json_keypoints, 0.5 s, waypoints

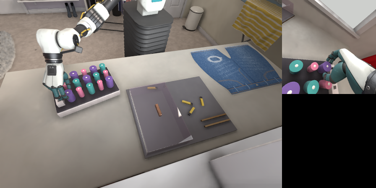R 517 -694 115, 2 1 -100, 91 -41 1, 42, tips 15 19 124, 24 76 126, 6 76 125, -10 41 61, -22 40 56. Base. Camera 964 -573 621, -49 30 -82, 43 90 8
{"arm": {"points": [515.1, -695.5, 234.9, 488.8, -681.3, 114.6, 545.5, -707.0, 115.3], "thumb": [15.1, 18.5, 124.1], "index": [23.9, 75.9, 125.6], "middle": [6.3, 75.7, 124.7], "ring": [-10.3, 41.0, 61.4], "little": [-21.7, 39.9, 56.3]}, "base": [0.0, 0.0, 0.000]}

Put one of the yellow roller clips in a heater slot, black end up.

{"arm": {"points": [515.3, -695.4, 256.4, 488.7, -681.0, 136.1, 546.0, -707.0, 136.8], "thumb": [15.3, 18.6, 124.1], "index": [23.6, 76.0, 125.6], "middle": [6.3, 75.7, 125.7], "ring": [-10.3, 40.8, 65.7], "little": [-21.3, 39.3, 59.5]}, "base": [0.1, 0.0, 0.000]}
